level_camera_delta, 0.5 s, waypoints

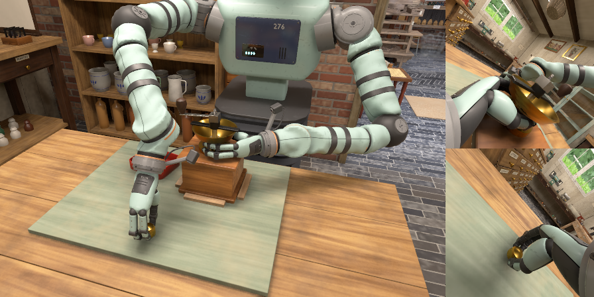R -141 457 456, 0 100 0, -28 0 -96, 19, tips 13 23 104, 20 56 105, 5 55 105. L -17 354 638, -93 1 36, 36 0 93, 50, tips 13 -9 105, 17 -69 105, 4 -74 105. Base. Camera 488, 1 51 86, 100 -2 0

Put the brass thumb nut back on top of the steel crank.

R526427535500485500486t501511497i499494498m500496499 L500500500500500500485t500493499i502503500m499505500 B500500500
